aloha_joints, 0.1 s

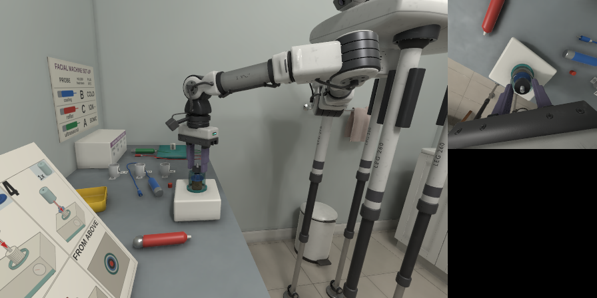R joints -63 107 100 104 75 77 -83, 724 101 142, -1 -1 -100, 71 -70 0, 39. Torso joints 664. Base. Camera 791 715 367, -22 -94 -26, -98 21 5
[-1.101, 1.860, 1.746, 1.820, 1.314, 1.339, -1.454, 0.35, 0.664, 0.000, 0.000, 0.000]

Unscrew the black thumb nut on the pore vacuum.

[-1.107, 1.828, 1.717, 1.825, 1.349, 1.371, -0.967, 0.35, 0.664, 0.000, 0.000, 0.000]
